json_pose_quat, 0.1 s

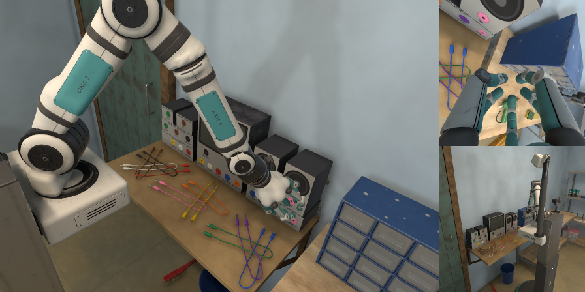R 515 -393 255, 53 -45 -72, -45 -87 21, 34, tips 0 -26 146, 24 -7 146, 15 20 146, -15 20 146, -24 -7 146. Base. Camera -96 -623 853, 63 55 -55, 69 -72 7
{"arm": {"position": [0.515, -0.393, 0.255], "rotation": [0.180, 0.910, -0.183, 0.327], "gripper": 0.034, "thumb": [0.000, -0.026, 0.146], "index": [0.024, -0.007, 0.146], "middle": [0.015, 0.020, 0.146], "ring": [-0.015, 0.020, 0.146], "little": [-0.024, -0.007, 0.146]}, "base": [0.000, 0.000, 0.000]}

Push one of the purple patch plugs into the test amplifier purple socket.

{"arm": {"position": [0.516, -0.413, 0.244], "rotation": [0.161, 0.880, -0.250, 0.371], "gripper": 0.035, "index": [0.025, -0.008, 0.147], "middle": [0.015, 0.021, 0.146], "ring": [-0.015, 0.021, 0.146], "little": [-0.025, -0.008, 0.147]}}
